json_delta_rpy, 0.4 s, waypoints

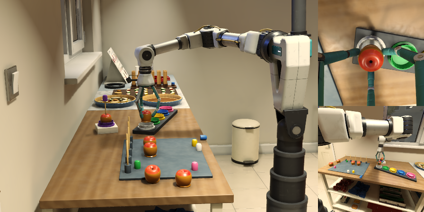R 571 -410 886, 0 0 -100, -62 -79 0, 50, tips 0 -32 199, 28 16 200, -27 15 199. Base. Camera 571 1597 1379, -3 -98 -22, -100 3 -1

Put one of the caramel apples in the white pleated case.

{"arm": {"position": {"x": 0.6, "y": 0.0, "z": -29.5}, "grip": 0.20, "thumb": {"thumb_x": 0.0, "thumb_y": 4.0, "thumb_z": -0.5}, "index": {"index_x": -5.5, "index_y": -4.0, "index_z": -1.0}, "middle": {"middle_x": 4.5, "middle_y": -2.5, "middle_z": -0.5}}}
